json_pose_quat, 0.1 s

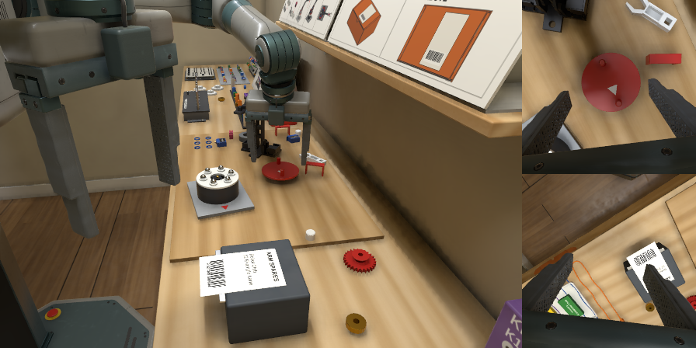R 423 -371 245, 0 0 -100, 59 80 0, 97. L 642 63 69, 6 25 -96, 97 -25 0, 106. Camera 522 -689 433, 9 88 -47, 99 -10 0
{"right": {"position": [0.423, -0.371, 0.245], "rotation": [0.001, 0.312, 0.950, 0.001], "gripper": 0.097}, "left": {"position": [0.642, 0.063, 0.069], "rotation": [0.081, -0.783, -0.607, -0.104], "gripper": 0.106}}

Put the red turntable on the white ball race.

{"right": {"position": [0.423, -0.371, 0.246]}, "left": {"position": [0.646, 0.066, 0.068], "rotation": [0.082, -0.788, -0.599, -0.111]}}
